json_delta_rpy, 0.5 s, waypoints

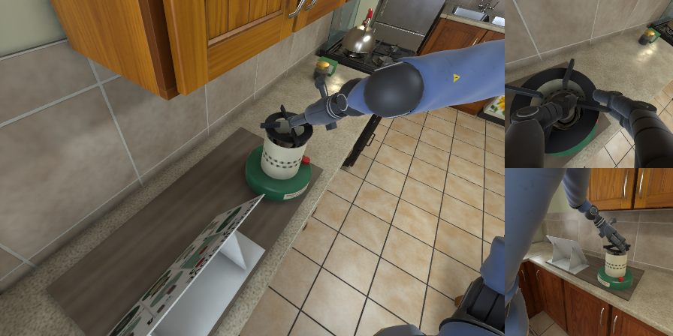R 709 -276 279, 58 -33 -74, -37 -92 12, 40, tips 0 -31 176, 15 16 173, -15 46 179. Camera 371 279 739, 46 -47 -75, -64 -76 8

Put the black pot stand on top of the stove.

{"arm": {"position": {"x": -0.7, "y": -0.1, "z": -25.5}, "rotation": {"roll": 0.4, "pitch": -0.5, "yaw": 0.1}, "grip": 0.16, "thumb": {"thumb_x": 0.0, "thumb_y": 21.0, "thumb_z": -7.0}, "index": {"index_x": 0.0, "index_y": -0.5, "index_z": -0.1}, "middle": {"middle_x": 0.0, "middle_y": -32.2, "middle_z": -7.4}}}
